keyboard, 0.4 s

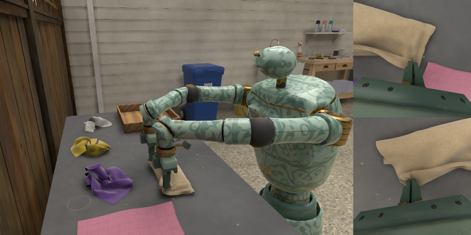R -108 517 951, 0 100 -1, 33 0 -95, 2. L -38 518 757, 0 100 0, 32 0 -95, 2. Base. Camera 563, 0 33 94, 100 0 0

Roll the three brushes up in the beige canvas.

R> f9 s1 L> a1 f9
